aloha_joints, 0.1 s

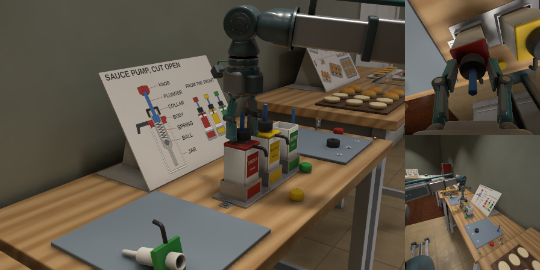R joints -18 96 113 113 0 -96 -143, 697 214 154, 0 0 -100, -31 -95 0, 46. Torso joints 639. Base. Camera 225 993 425, 57 -77 -29, -80 -59 -1
[-0.319, 1.675, 0.113, 0.113, -0.001, -1.681, -2.502, 0.48, 0.639, 0.000, 0.000, 0.000]

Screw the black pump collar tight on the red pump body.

[-0.319, 1.676, 0.113, 0.113, 0.000, -1.680, -2.500, 0.28, 0.639, 0.000, 0.000, 0.000]
